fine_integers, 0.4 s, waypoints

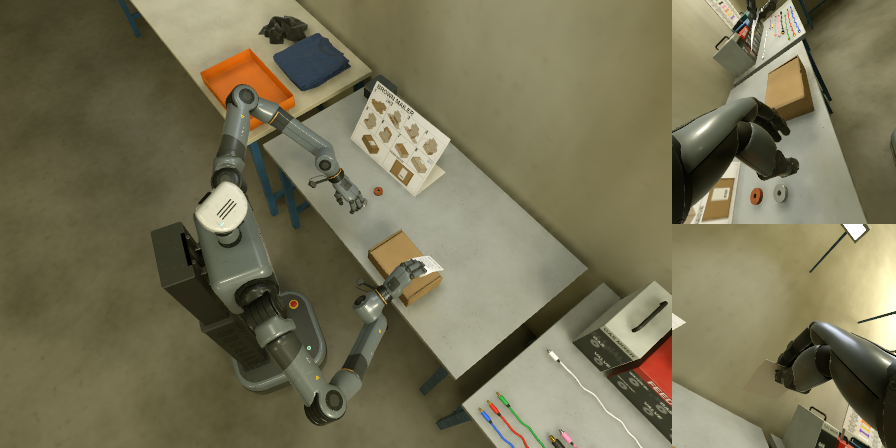R 574 -193 1074, 89 20 -41, 40 11 91, 0, tips 16 39 123, 24 50 123, 6 54 123, -13 52 120. L 466 167 966, -1 0 -100, -55 84 0, 38, tips 17 -20 124, 26 -74 124, 6 -74 125, -15 -73 121. Base. Camera 161 -639 2438, 14 45 -88, 93 -36 -3
57369,-19256,107422,13497,17163,10946,0,1589,3925,12307,2373,4962,12314,560,5405,12292,-1300,5166,12003,46582,16654,96646,8974,-30042,-39,3762,1695,-1992,12393,2603,-7419,12435,560,-7389,12457,-1495,-7346,12138,0,0,0

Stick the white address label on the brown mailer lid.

58756,-12408,99504,13519,17196,10931,0,1900,5269,11814,2281,4049,11935,560,4957,12052,-1326,5085,11933,53924,7384,94823,7495,-30421,-51,2709,1695,-2582,12385,2539,-6908,12430,560,-6800,12450,-1469,-6667,12136,-23,-1,-3
